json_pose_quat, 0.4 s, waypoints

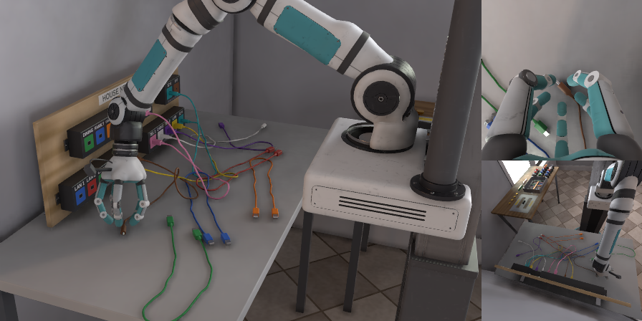R 615 98 38, -9 35 -93, 25 -90 -36, 47, tips 0 -29 147, 27 -9 147, 19 26 148, -19 26 148, -27 -9 147. Base. Camera -2 1071 707, 29 -86 -41, -94 -33 3
{"arm": {"position": [0.615, 0.098, 0.038], "rotation": [0.184, -0.974, -0.133, 0.023], "gripper": 0.047, "thumb": [0.000, -0.029, 0.147], "index": [0.027, -0.009, 0.147], "middle": [0.019, 0.026, 0.148], "ring": [-0.019, 0.026, 0.148], "little": [-0.027, -0.009, 0.147]}, "base": [0.000, 0.000, 0.000]}

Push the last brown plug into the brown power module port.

{"arm": {"position": [0.617, 0.090, 0.043], "rotation": [0.142, -0.981, -0.133, 0.021], "gripper": 0.042, "thumb": [0.000, -0.027, 0.147], "index": [0.026, -0.009, 0.147], "middle": [0.016, 0.023, 0.147], "ring": [-0.018, 0.024, 0.147], "little": [-0.026, -0.009, 0.147]}, "base": [0.000, 0.000, 0.001]}
